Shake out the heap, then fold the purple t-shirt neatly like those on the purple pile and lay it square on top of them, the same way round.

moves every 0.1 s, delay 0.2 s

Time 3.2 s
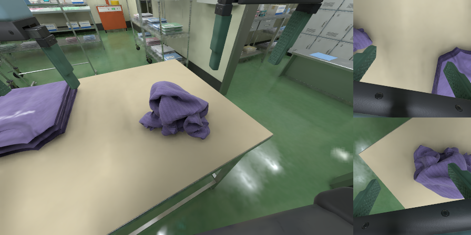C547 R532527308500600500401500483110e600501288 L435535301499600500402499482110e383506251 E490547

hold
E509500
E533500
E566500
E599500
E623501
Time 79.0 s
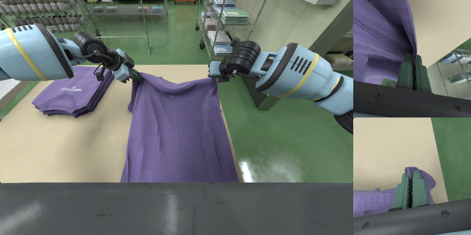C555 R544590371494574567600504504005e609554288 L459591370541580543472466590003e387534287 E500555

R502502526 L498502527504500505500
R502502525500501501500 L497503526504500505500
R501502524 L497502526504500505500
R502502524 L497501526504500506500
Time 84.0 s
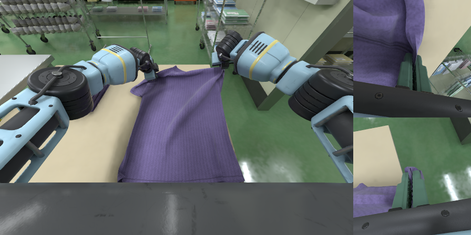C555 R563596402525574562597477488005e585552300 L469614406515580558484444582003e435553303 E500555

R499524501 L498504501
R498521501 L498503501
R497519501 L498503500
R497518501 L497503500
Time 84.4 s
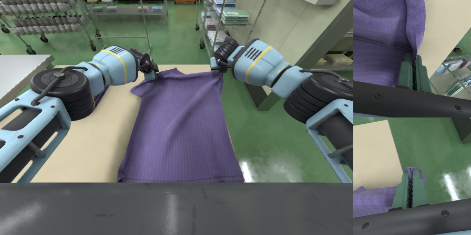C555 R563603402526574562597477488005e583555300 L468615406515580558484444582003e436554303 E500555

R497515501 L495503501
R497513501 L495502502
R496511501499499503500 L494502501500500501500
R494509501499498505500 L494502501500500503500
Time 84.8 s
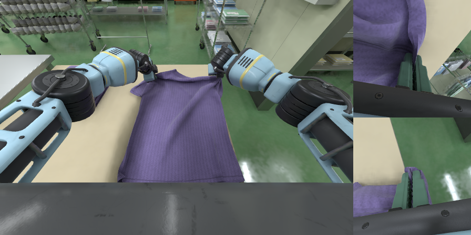C555 R561611403526574562597477488005e580559300 L467617406515580558484444582003e436555303 E500555

R492509501499497506500 L492503501500499503500
R491509501499497506500 L491503501500499503500
R490508501499497506500 L488503502501499503500
R488507501499497506500 L487502502501500503500
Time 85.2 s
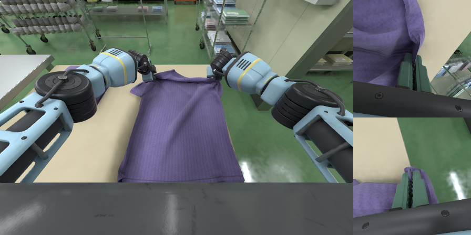C555 R559615403519576562598483491005e579561300 L464618407513581558486444582003e436555303 E500555

R488506502499497506500 L486502502500500503500
R488505502499497506500 L485502502500499503500
R487504502499497506500 L485503502500499503500
R486503501499498506500 L484502502500499503500
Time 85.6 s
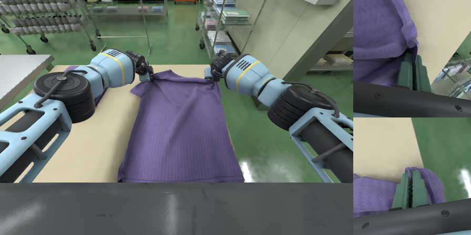C555 R554619404509579561600491496005e577563300 L459618408509581558488443581003e435556303 E500555

R491501501499499504500 L490502501
hold
hold
hold
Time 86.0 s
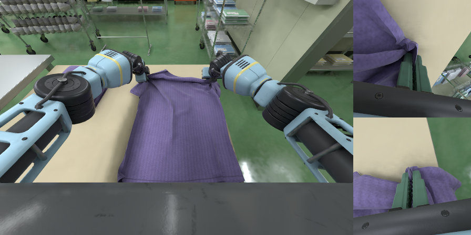C555 R549620404501580560600499499005e574564300 L453619408505581558489443581003e435556303 E500555

hold
hold
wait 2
R499500504502500500500
R499500507504499500500 L500501501
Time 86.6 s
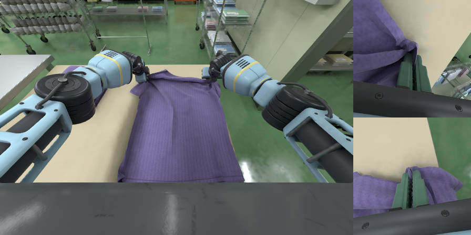C555 R549620404501580560600499499005e574563300 L453619408505581558489443581003e435557303 E500555

R498501509505499500500
R499501510506500500500 L501502500
R498501509506500501500
R498500509506500501500 L501502500
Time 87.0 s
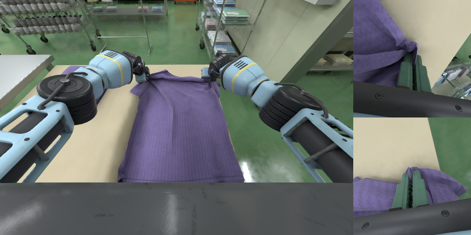C555 R549620407501577564600499500005e572564300 L453620408505581558488443581003e436557303 E500555

R498500510506500500500
R499501509505500500500 L501501500
R499501505504500500500 L501501500
hold
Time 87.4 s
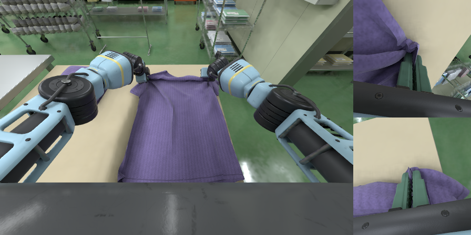C555 R548620411501571570600500499005e569565300 L453620408505581558489443581003e436557303 E500555

hold
hold
hold
R500501501500500501530 L500500501500500500532
hold
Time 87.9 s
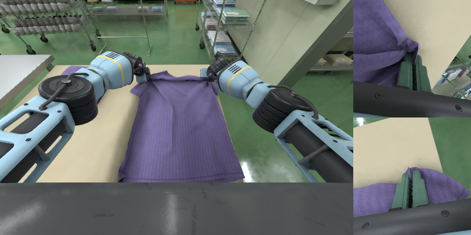C555 R548620412501569572600499499005e568566300 L454620408505581558489443581003e436557303 E500555

hold
hold
hold
R500500500
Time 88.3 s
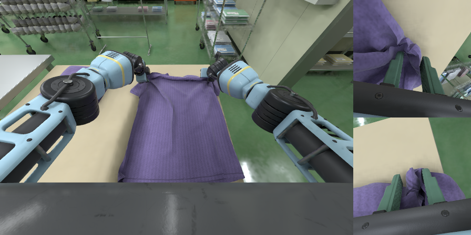C555 R548620412500569572600500500035e568566300 L454620409505581559488442581033e437557303 E500555

hold
hold
hold
R500495499 L500499497
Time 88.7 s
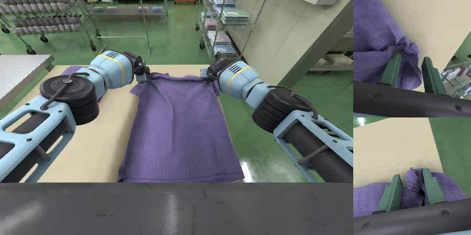C555 R548620412500569572600500499035e568566300 L454620409505581559489442581034e437557303 E500555

R500489497 L500493493
R500481495 L499484490
R500475492 L498475488
R500472490e526485499 L498472485
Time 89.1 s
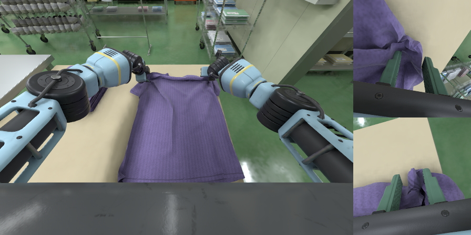C555 R548617411500569572600500499035e571565300 L454617407505581558489442581035e432555303 E500555

R500473488499499500515 L497472484499500500515e474469496
R501475487497500500500 L496475484499502501500e478472495
R502478486496501501500 L496477484498504501500
R504479485495502502500 L495479484497506502500
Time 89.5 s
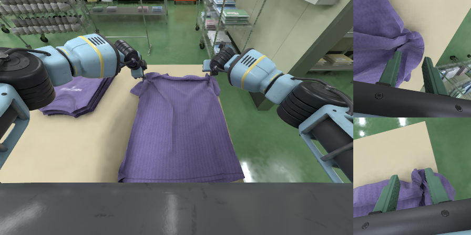C555 R548605407500570572600500500048e582560299 L453605401505581558489442581035e419542302 E500555

R506480483495502502500 L494479483497506502500
R507479481495502502500 L493479481497505502500
R509480479494502501500 L492479480497505502500
R511480478494502501500 L491479479497506502500
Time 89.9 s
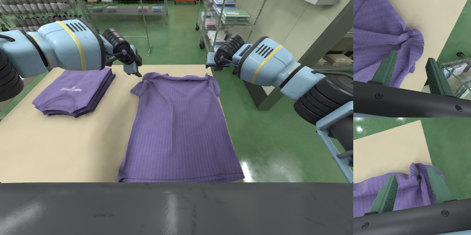C555 R550596400500574567600503497050e590555298 L450596394507583555497445584050e410533299 E500555

R513480477495502502500 L489480478497506502500
R514481474495502502500 L489480477497505502500
R515480473494502501500 L488480476497505502500
R517481471494502501500 L487480474497506502500
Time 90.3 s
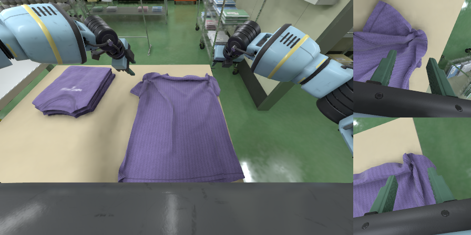C555 R555587390500579561600505493050e599550295 L446588384509586551505449586050e401526294 E500555

R518481470495502502500 L485481473497506502500e479485482
R520481468495502502500 L485481473497505502500
R522481466494502502500 L484481472497505503500
R523482464494503502500 L483482470497506503500
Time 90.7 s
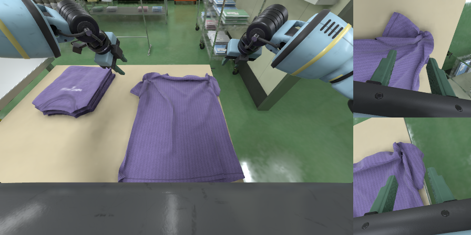C555 R562579377500583555599506490050e609546289 L440579373510588547514452587050e391520287 E500555

R523482463494503501500 L482482469498506502500
R524482462494502501500 L481482468497505502500
R524482462495502502500 L481483468497505502500
R517488474496501501500 L487488479
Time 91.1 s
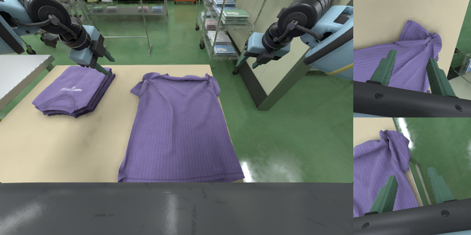C555 R572571361500587548599508486050e620543280 L433571360511590543523456587050e381517277 E500555

R507496490 L495495492
L499500500499500500500
hold
R500500500
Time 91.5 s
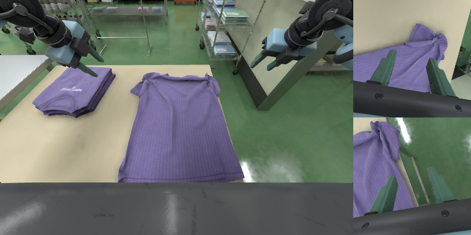C555 R577566352500589545598508484050e627541273 L428567353511591541527458587050e374517270 E500555

hold
B499499500
B499497500
B499496500
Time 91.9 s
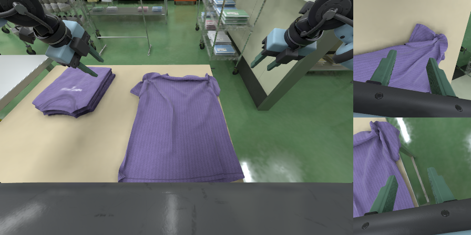C555 R577567352500590544598508484050e627541273 L428567353511591540527458587050e374517270 E500555

L501500500 B499495500
B499495500
B499494500
B498493500
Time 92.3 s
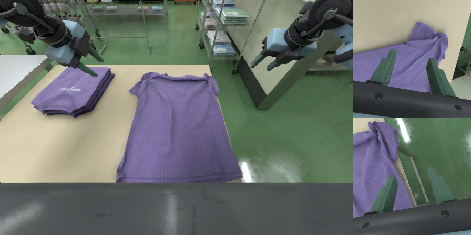C555 R577567352500590544598508484050e626541273 L428567353511591540527458587050e374517270 E500555

B498492500
B498491500
B498491500
B498491500
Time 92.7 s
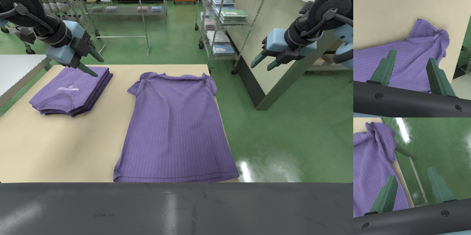C555 R577567352500590544598508484050e626541273 L428567353511591540527458587050e374517270 E500555

B498490500
B498489500
B497489500
B497490500
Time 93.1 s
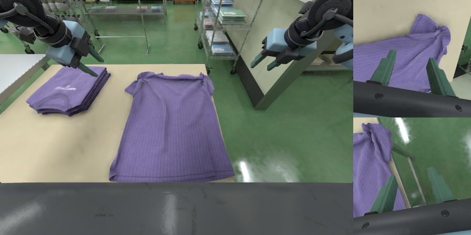C555 R577567352500590544598508484050e626541273 L428567353511591540527458587050e374517270 E500555

B498490500
B498490499
B498491499
B498491500
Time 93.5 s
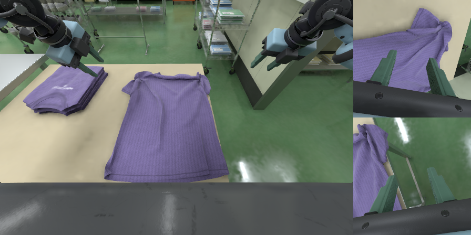C555 R577566352500590545598508484050e626541273 L428567353511591540527458587050e374517270 E500555

B498491500
B498492500
B498493500
B498494500
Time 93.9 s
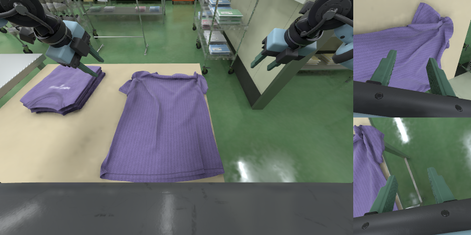C555 R577567352500590544598508484050e626541273 L428567353511591540527458587050e374517270 E500555

B499495500
B499495500
B499496500
hold
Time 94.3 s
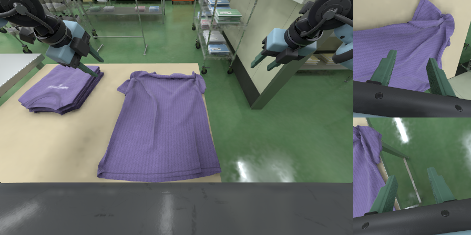C555 R577567352500590545598508484050e626541273 L428567353511591540527458587050e374517270 E500555

B500499500
hold
hold
hold
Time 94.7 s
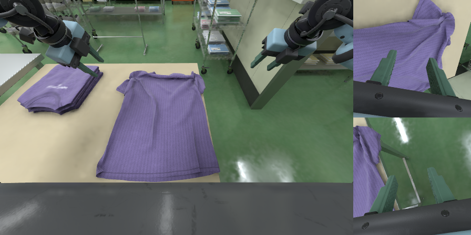C555 R577567352500590544598508484050e627541273 L428567353511591540527458587050e375517270 E500555

hold
hold
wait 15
B497500500
B486498500
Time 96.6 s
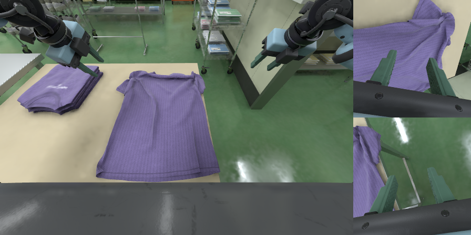C555 R577567352500590544598508484050e627541273 L428567353511591540527458587050e374517270 E500555

B471496500
B457494499
B448492499
B446492499
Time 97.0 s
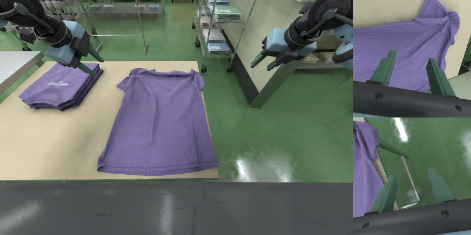C556 R577567352500590544598508484050e627541274 L428567352511591540527459587050e374516271 E500555

B450493500
B459494500
B472496500
B488498499
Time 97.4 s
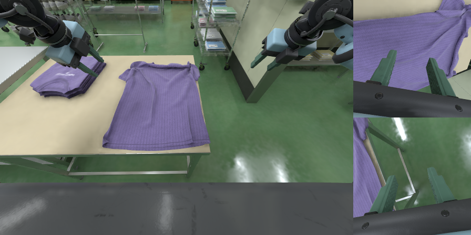C555 R577566352500589545598508484050e626541276 L428566353511591541527458587050e374517273 E500555

B499496500
B502491500
B501483500
B500476500
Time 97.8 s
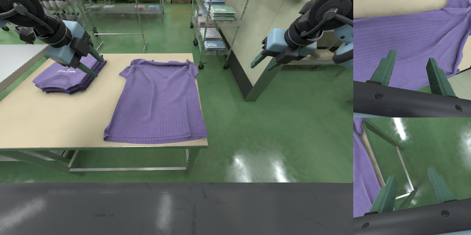C555 R578566352500590545598508484050e627541273 L428567353511591540527458587050e375517269 E500555

B499471501
B499469501
B500467500
B500468500
